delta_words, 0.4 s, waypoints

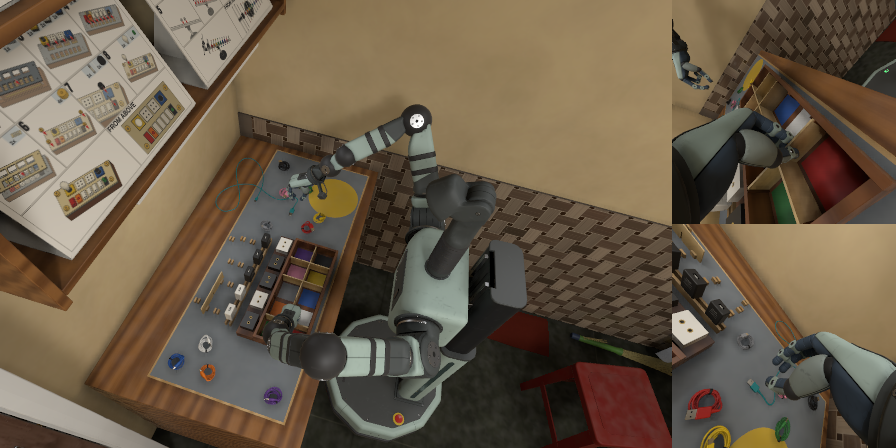R -25 1062 868, -2 100 0, -98 -1 22, 15, tips 13 25 104, 20 53 105, 5 53 105, -8 34 55. L -13 1175 456, 1 100 4, -28 4 -96, 0, tips 12 -33 105, 20 -45 106, 4 -45 105, -8 -36 47. Base. Camera 1224, 8 81 58, 99 -10 0

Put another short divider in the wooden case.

R left 1 away 1 open 1t500500500i500500500m500500500r500500500 L down 1 tipaway 0 open 4t500503499i500495500m500496500r500500500 B500500500
